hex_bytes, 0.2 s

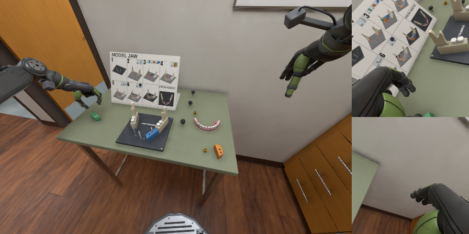R 353 197 352, 1 100 1, 46 -1 89, 96, tips 15 -12 123, 21 106 124, 4 106 125, -13 107 122, -28 104 102. L -410 375 477, 0 100 0, -72 0 -69, 40, tips 15 -20 124, 23 -75 125, 6 -74 125, -10 -40 66, -21 -39 59. Base. Head -3 44. Camera 1352, 0 70 72, 100 0 0

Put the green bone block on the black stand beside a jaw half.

8008008008008008000008008008008008008008008008008008008008008008006B188E91E80380A647954800800800800800800800800800800800800800800800800800800800800
